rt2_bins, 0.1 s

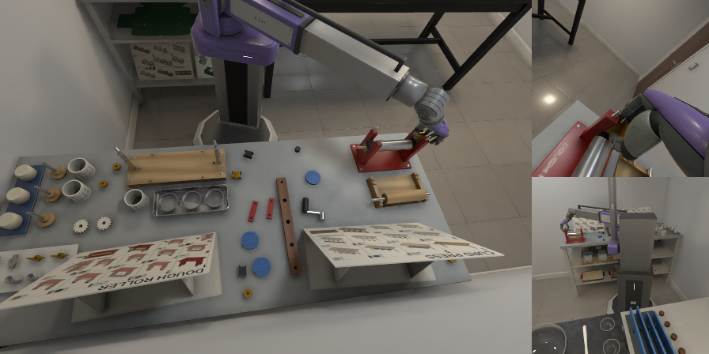R 376 793 994, 0 0 -100, -30 95 0, 18, tips 16 32 121, 21 64 123, 4 65 123, -13 83 120, -28 84 106. Base. Camera 992 273 1705, -44 -1 -90, -16 98 7

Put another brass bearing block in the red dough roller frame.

0 127 128 125 128 128 128 247 128 128 128 128 128 128 128 128 128 128 128 128 128 128 128 128 128 128
